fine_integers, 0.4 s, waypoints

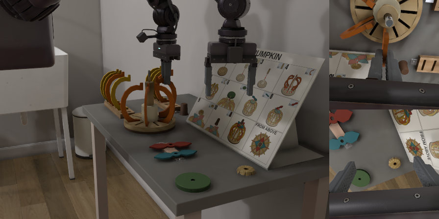R 515 -318 942, 0 0 -100, 93 -38 -1, 95. L 498 7 911, 0 0 -100, 2 100 0, 5. Base. Camera -16 -1044 1146, 42 87 -28, 90 -44 0
51462,-31834,94187,-25998,-17517,21,9451,49761,702,91100,324,31398,-27,528,0,0,0

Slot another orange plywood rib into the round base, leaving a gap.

51458,-31844,94179,-26004,-17522,32,9451,49742,713,90080,326,31399,-29,28,-4,-11,3
